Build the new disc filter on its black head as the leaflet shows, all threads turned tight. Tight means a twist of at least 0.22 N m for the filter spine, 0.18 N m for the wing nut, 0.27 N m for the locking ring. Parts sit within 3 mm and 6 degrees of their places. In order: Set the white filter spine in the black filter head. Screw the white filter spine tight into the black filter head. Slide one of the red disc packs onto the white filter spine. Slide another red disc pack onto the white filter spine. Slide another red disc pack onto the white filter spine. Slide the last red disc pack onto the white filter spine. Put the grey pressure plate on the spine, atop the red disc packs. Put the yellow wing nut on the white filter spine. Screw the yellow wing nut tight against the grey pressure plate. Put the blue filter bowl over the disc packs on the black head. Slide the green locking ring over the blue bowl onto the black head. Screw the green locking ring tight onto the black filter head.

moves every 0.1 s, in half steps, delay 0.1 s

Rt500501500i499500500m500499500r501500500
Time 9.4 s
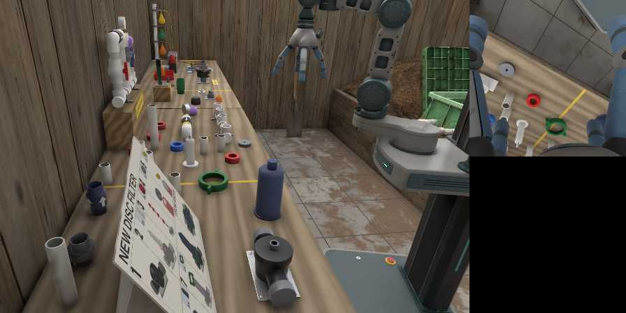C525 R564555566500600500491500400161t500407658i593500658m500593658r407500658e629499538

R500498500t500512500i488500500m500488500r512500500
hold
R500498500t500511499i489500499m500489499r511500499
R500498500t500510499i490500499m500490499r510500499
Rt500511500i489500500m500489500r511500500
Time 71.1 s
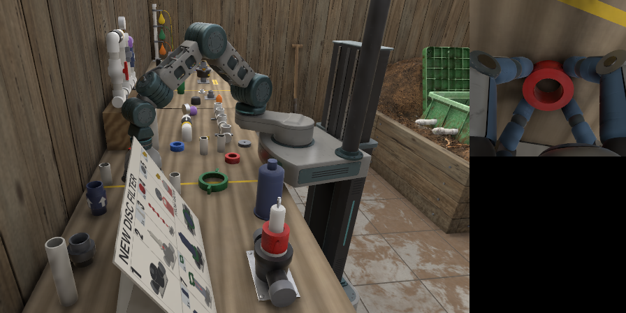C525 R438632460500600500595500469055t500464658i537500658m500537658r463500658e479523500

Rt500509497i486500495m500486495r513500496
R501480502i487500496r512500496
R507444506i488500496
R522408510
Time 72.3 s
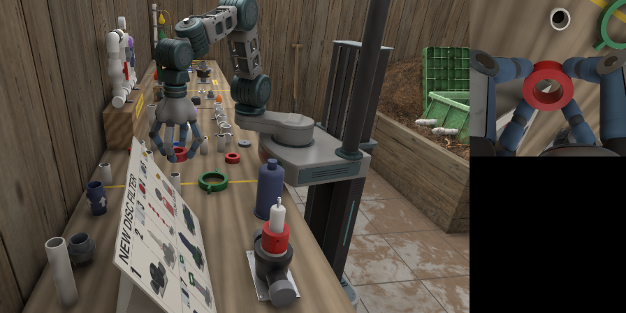C525 R466591454499600500599501486053t500464657i536500657m500536658r465500657e503504512

R597458397500472498500
R595464394500474498500
R594470392500476498500e513516423
R594474392500478500500e518520414
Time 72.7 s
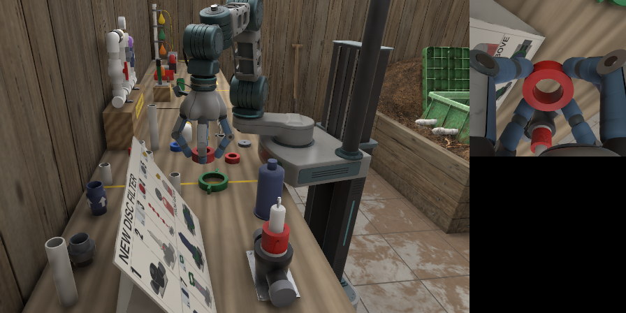C525 R486582433500600500600500506053t500464657i536500657m500536658r465500657e507504501

R593478394500480500500
R596480392498482500500
R598484393498482500500
R596490401498482500500
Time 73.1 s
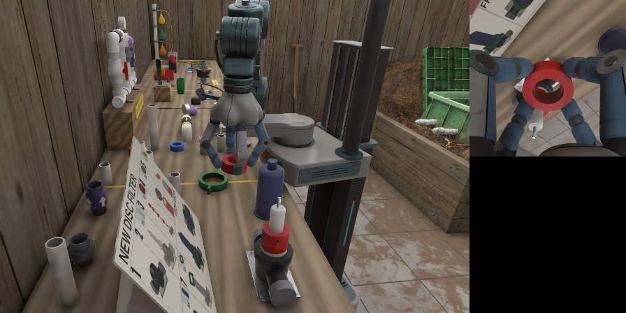C525 R505577410500600500598500521053t500464657i536500657m500536658r465500657e512508482

R591496410500484500500
R572506430500488500500
R544514458498492500500
R519514482
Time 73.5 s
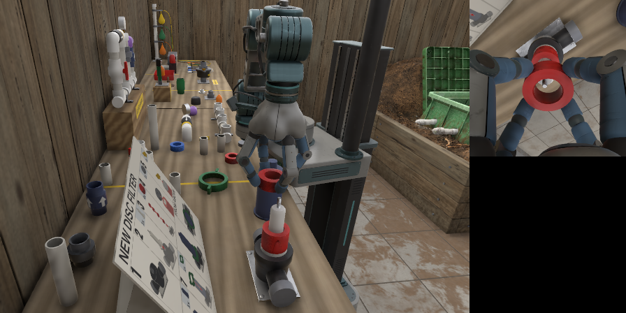C525 R524576392500600501595500532053t500464657i536500657m500536658r465500657e520513463

R505508495
hold
hold
hold
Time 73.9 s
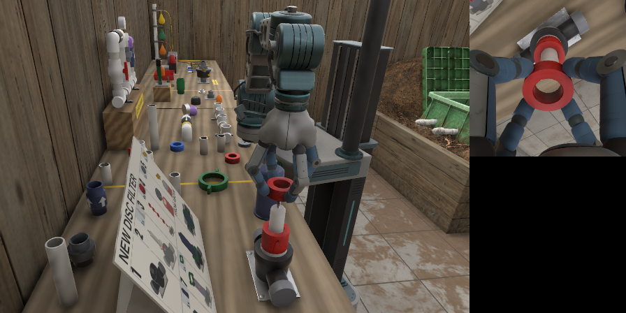C525 R526578389500600500594500533053t500464657i536500657m500536658r465500657e521514461

R500498502
hold
hold
hold
hold
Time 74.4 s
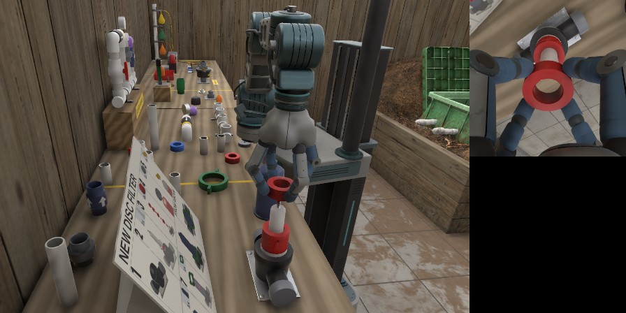C525 R526578389500600500594500533053t500464657i536500657m500536658r465500657e521514461

R500518502
R499538504
R499544504
R500536502
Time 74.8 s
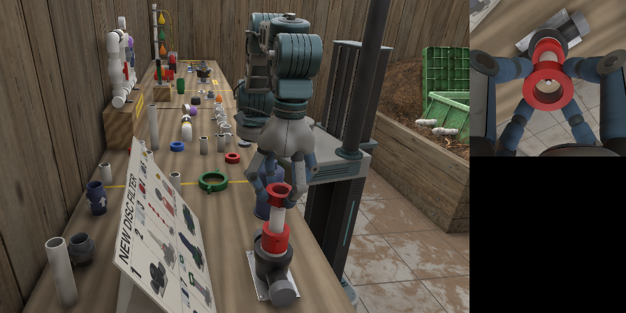C525 R526583390500600500594500533053t500464657i536500657m500536658r465500657e521514462

R500530500500500500500
R500532500
R500544500
R500556500e497520495
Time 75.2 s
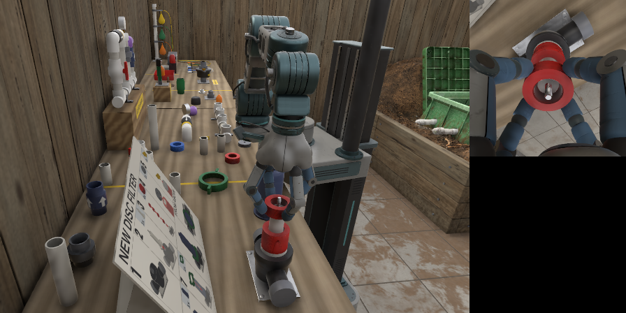C525 R526590390500600500594500533053t500464657i536500657m500536658r465500657e521516461

R500550502
R500534502
R500516500
hold
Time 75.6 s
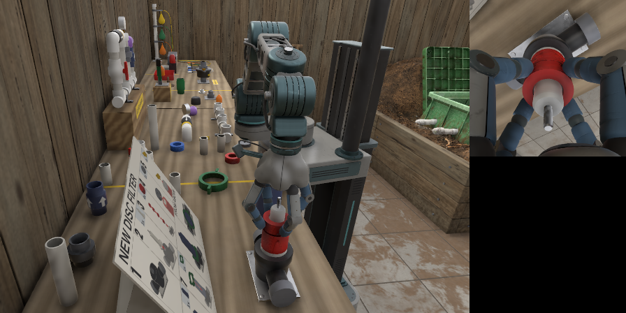C525 R526599390500600500594500533053t500464657i536500657m500536658r465500657e520519460

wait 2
Rt500504499i494500498m500493498r506500498
Rt500499500i499500500m500499500r499500500
Rt500498500i502500500m500502500r498500500
Rt500496500i504500500m500504500r496500500
Rt500496500i504500500m500504500r496500500
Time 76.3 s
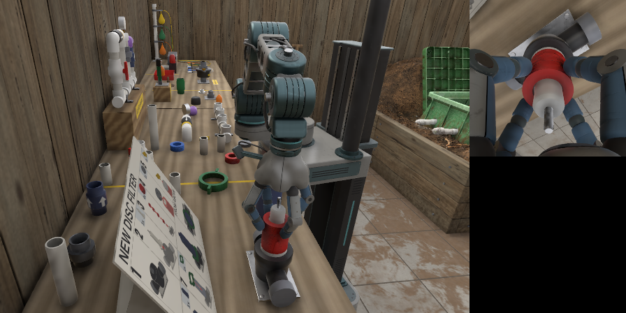C525 R526600390500600500594500533057t500462657i538500657m500538658r463500657e520519460

Rm500504500
hold
Rr499500500
Rr499500500
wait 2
R500468500
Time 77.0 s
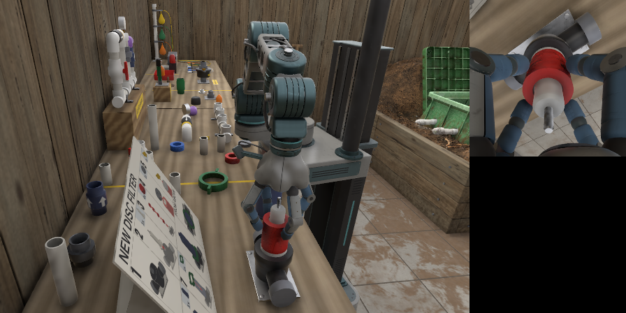C525 R526600390500600500594500533065t500459657i541500657m500542658r459500657e520519460

R500438500
R499422496
R496426491502502500500
R495428486502504500500
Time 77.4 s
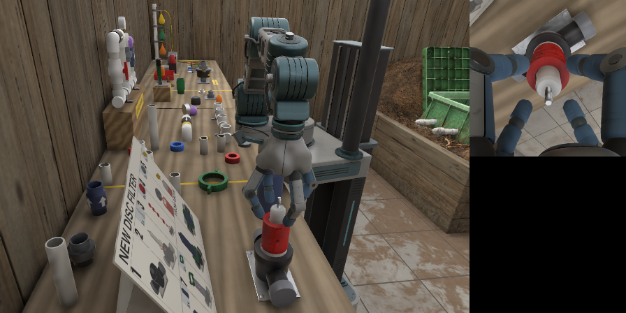C525 R526589389500600500594500533065t500459657i541500657m500542658r458500657e520516461

R496432491500504500500
R502446509
R507468529500498500500
R510498534
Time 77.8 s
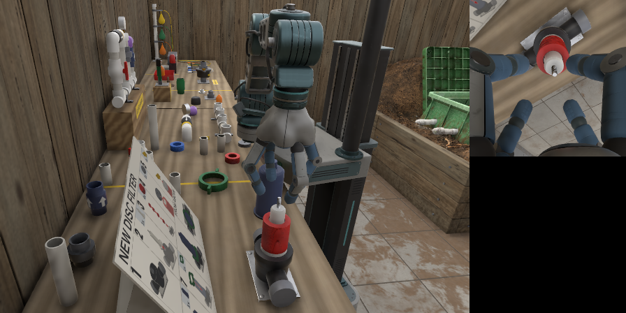C525 R526576388500600500595500531065t500459657i541500657m500542658r458500657e521514460

R507518531502496500500
R504520517
hold
hold
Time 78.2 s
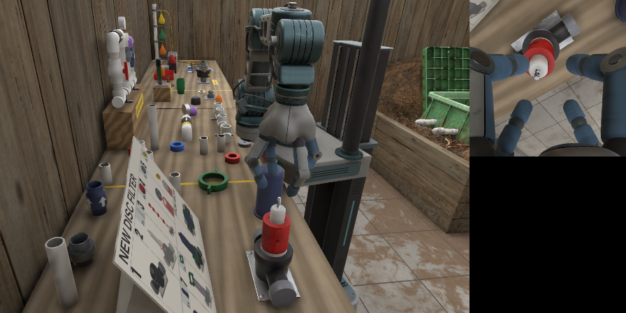C525 R527577394500600500594500533065t500459657i541500657m500542658r458500657e521512466

hold
hold
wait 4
B497500499
B487500497
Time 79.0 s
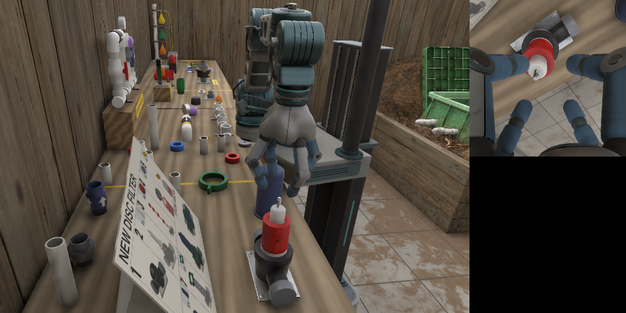C525 R527577394500600500594500533065t500459657i541500657m500542658r458500657e521512466

B473500492
B460501487
B451501482
R500500500 B444501482
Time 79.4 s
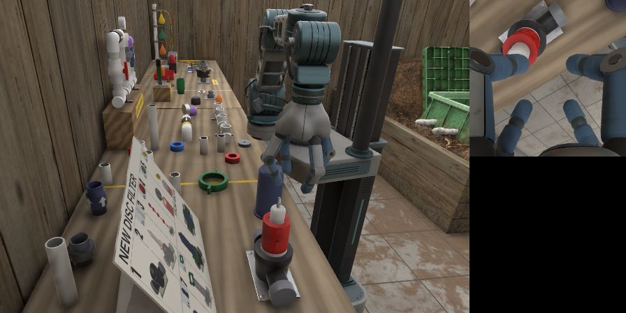C525 R537577399500600501595500531065t500459657i541500657m500542658r458500657e530512470

B439501482
B438501482
B442501483
B449501485
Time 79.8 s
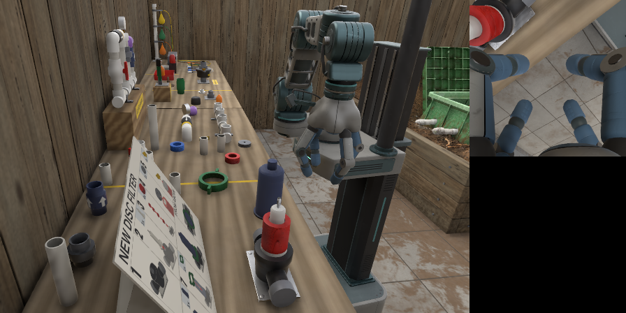C525 R555577409500600500597500526065t500459657i541500657m500542658r458500657e551512480

B458501488
B470501492
B484501497
B497501504
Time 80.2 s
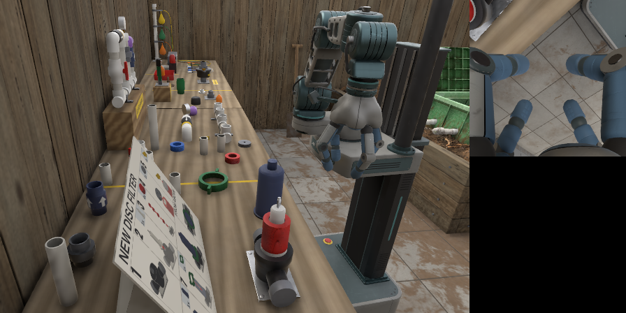C525 R567577415500600500597500523065t500459657i541500657m500542658r458500657e567512487

B507501517
B514501534
B519501550
R502500499 B524502561
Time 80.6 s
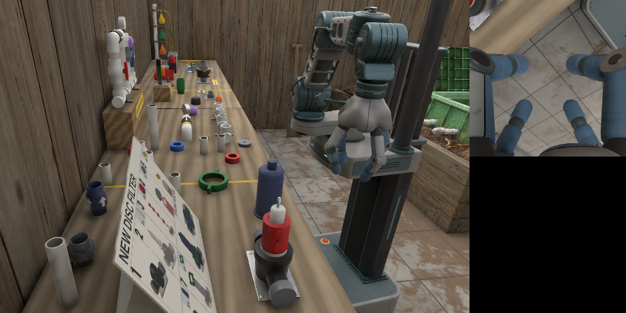C525 R571577411500600500596500529065t500459657i541500657m500542658r458500657e568512484

R502500499 B527502567
B528502567
B527502563
B524502557
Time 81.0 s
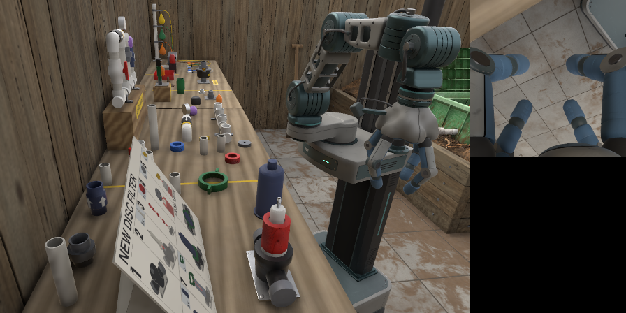C525 R588577399500600500588500548065t500459657i541500657m500542658r458500657e570512471

B520501546
B514501531
R498498501 B507501515
R498498501
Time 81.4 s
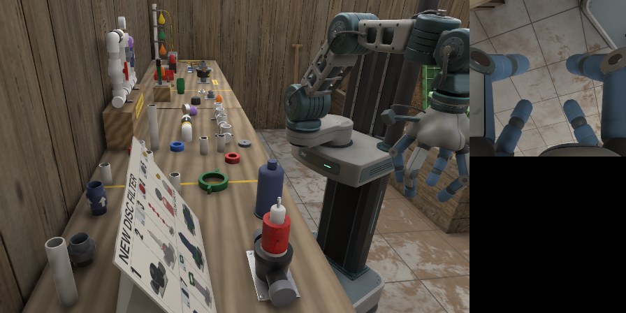C525 R599577393500600501581500558065t500459657i541500657m500542658r458500657e573512461

hold
hold
hold
hold
R477498527t500497500i503500500m500502500r498500500 B500500500
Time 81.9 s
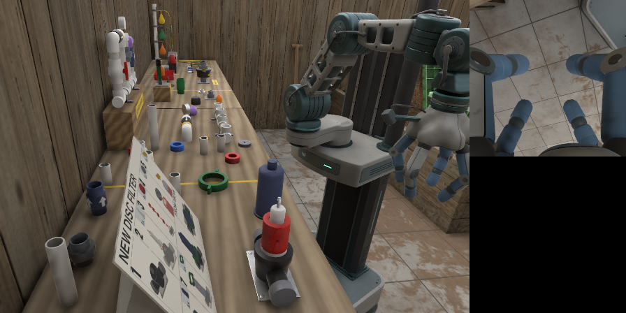C525 R598577393500600500581500558065t500459657i541500657m500542658r458500657e572512460

R453500556500502500500t500494500i506500500m500505500r494500500
R427500585
R415504598500504500500
R408508602
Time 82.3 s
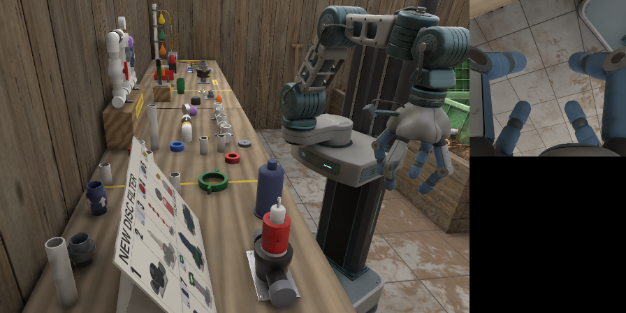C525 R590577403500600500582500558073t500454657i546500657m500546658r454500657e566508471

R405508604500504498500
R404508599502508499500
R403508597502512500500
R402508595502516500500
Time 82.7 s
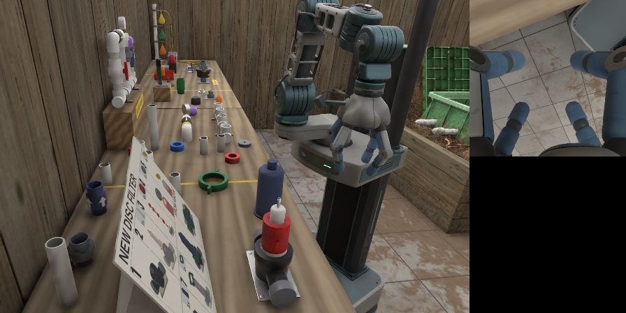C525 R571579424500600500584500554075t500453657i547500657m500547658r453500657e554502494

R399508596502520500500
R396510593502524500500
R396510591502528500500
R398512594502532500500
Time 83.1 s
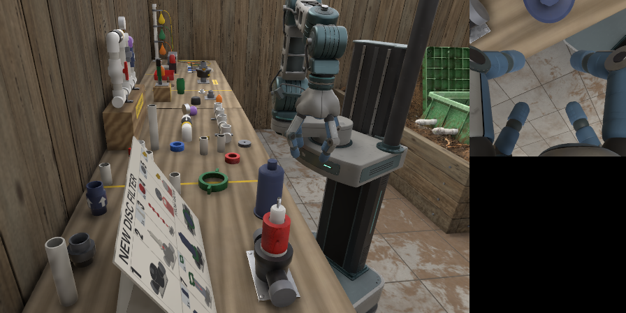C525 R550581444500600500591500543075t500453657i547500657m500547658r453500657e549500515

R402516595502534500500
R407520598501534502500
R410524601500534502500
R419530607500534502500
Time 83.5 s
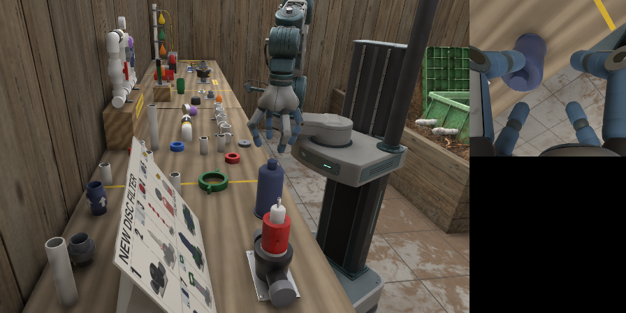C525 R529585464500600500598500520075t500453657i547500657m500547658r453500657e549499530

R426534611502536500500
R438542614502534500500
R446546616501534502500
R457550621501534502500
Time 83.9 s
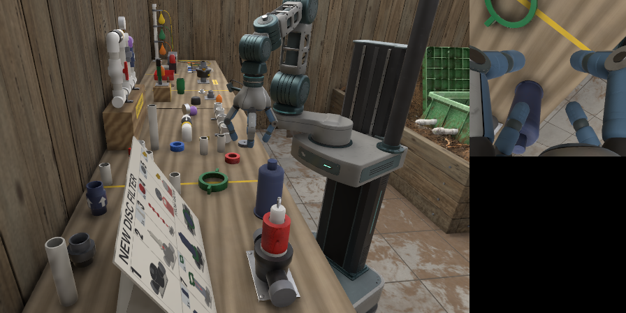C525 R514592487501600500600499495075t500453657i547500657m500547658r453500657e553499541

R463554623500534502500e510500534
R469558622500532500500e503500530
R475558622502532500500
R482558613501532502500
